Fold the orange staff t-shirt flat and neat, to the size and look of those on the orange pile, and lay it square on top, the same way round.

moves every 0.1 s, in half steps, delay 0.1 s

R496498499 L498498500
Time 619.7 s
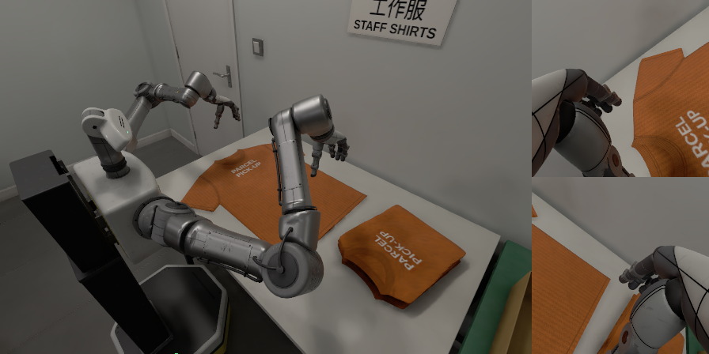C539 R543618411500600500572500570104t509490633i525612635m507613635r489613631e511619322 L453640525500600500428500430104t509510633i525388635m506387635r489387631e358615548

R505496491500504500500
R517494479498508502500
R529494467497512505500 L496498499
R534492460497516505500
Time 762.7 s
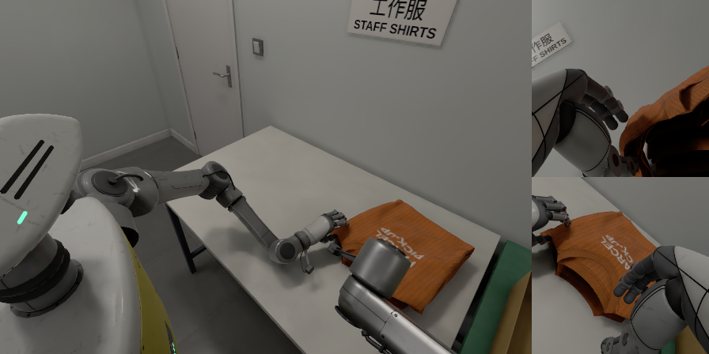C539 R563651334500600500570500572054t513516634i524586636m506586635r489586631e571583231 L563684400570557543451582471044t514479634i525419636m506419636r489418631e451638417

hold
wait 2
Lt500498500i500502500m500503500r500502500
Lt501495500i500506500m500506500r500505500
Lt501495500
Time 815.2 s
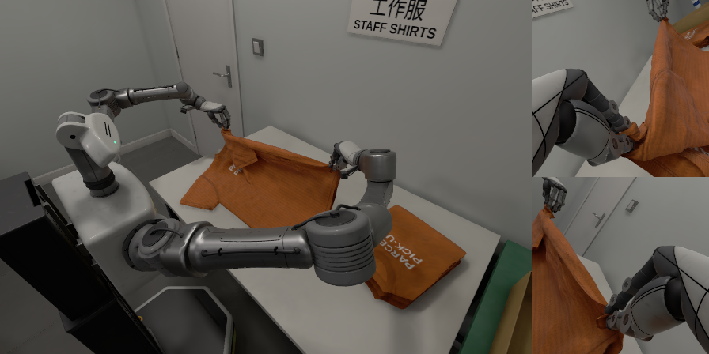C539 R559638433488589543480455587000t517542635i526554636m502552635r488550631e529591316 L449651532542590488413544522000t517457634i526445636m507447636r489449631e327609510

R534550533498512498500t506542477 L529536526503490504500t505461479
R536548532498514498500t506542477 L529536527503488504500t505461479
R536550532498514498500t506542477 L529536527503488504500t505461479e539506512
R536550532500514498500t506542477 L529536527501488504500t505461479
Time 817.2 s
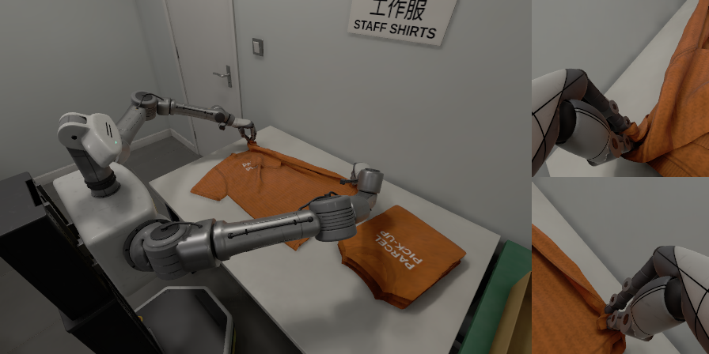C539 R594683465507593535522464591000t517543635i526554636m502552635r488550631e537619356 L478685559530596503406530486000t517457634i526445636m507447636r489449631e364615517

R517516515498510498500t506542477 L514512510503492504500t505461479
R515512514500510498500t506542477 L512508510503492504500t505461479
R512512512500510498500t506542477 L510508509501492504500t505461479
R512512510498508500500t506542477 L510508509500494502500t505461479
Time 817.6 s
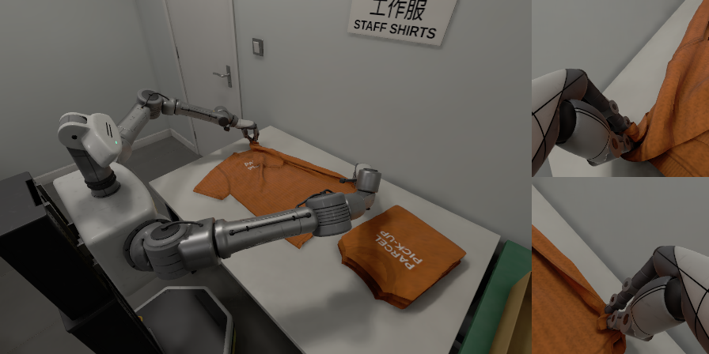C539 R598687469510594534529465589000t517543635i526554636m502552635r488550631e536622362 L481687562527596505406527480000t517457634i526445636m507447636r489449631e370613517

R512510508498508500500t506542477 L507508507500494502500t505461479
R507506507t506542477 L505506505502494502500t505461479
R502504502500504498500t506542477 L502500502t505461479
Rt506542477 Lt505461479
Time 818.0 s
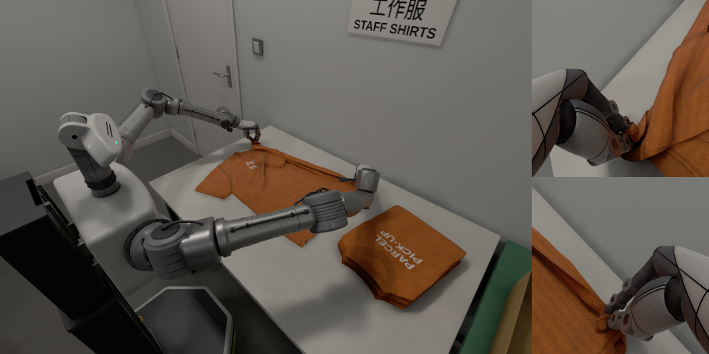C539 R600689471511594532533466588000t517543635i526554636m502552635r488550631e535624366 L483689564525597506406526476000t517457634i526445636m507447636r489449631e375612516

Rt506542477 Lt505461479
Rt506542477 Lt505461479
R500498498t506542477 Lt505461479
Rt506542477 Lt505461479
Rt506542477 Lt505461479
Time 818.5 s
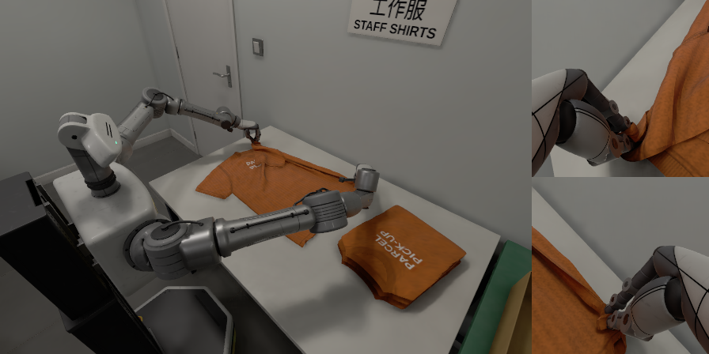C539 R600689471512594532533466588000t517543635i526554636m502552635r488550631e535625366 L483689564525597507406526476000t517457634i526445636m507447636r489449631e376611516

Rt506542477 Lt505461479
Rt506542477 Lt505461479
Rt506542477 Lt505461479
Rt506542477 Lt505461479
Rt506542477 Lt505461479
Rt506542477 Lt505461479
Rt506542477 Lt505461479
Rt506542477 Lt505461479
Rt506542477 Lt505461479
Rt506542477 Lt505461479
Rt506542477 Lt505461479
Rt506542477 Lt505461479
Rt506542477 Lt505461479
Rt506542477 Lt505461479e501518504
Rt506542477 Lt505461479e489536508
Rt506542477 L497500496t505461479e482556511
Rt506542477 Lt505461479e479562510
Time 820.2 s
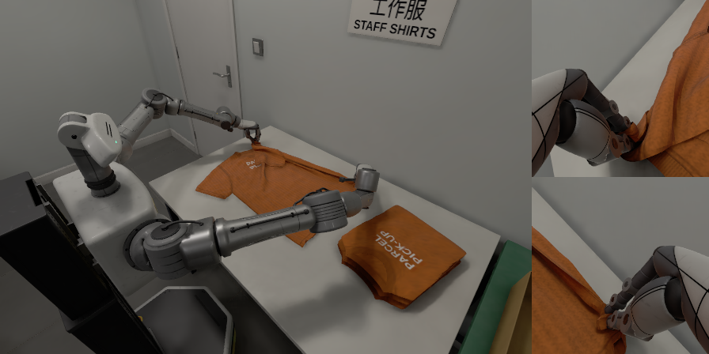C539 R600689471512594532533466588000t517543635i526554636m502552635r488550631e535625367 L483689564525597507406526476000t517457634i526445636m507447636r489449631e374613516

Rt506542477 L497500496500500500500t505461479e481566507
Rt506542477 Lt505461479e485570507
Rt506542477e498510511 Lt505461479e486574502
Rt506542477 Lt505461479e492574499
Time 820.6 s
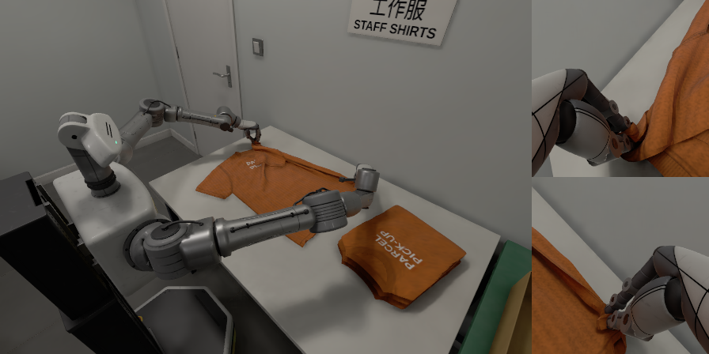C539 R600689471512594532533466588000t517543635i526554636m502552635r488550631e535625366 L483689563525597506406526476000t517457634i526445636m507447636r489449631e369625518

Rt506542477 L498498498t505461479e497574496
Rt506542477 Lt505461479e503574493
Rt506542477 Lt505461479e507570491
Rt506542477 Lt505461479e512572488
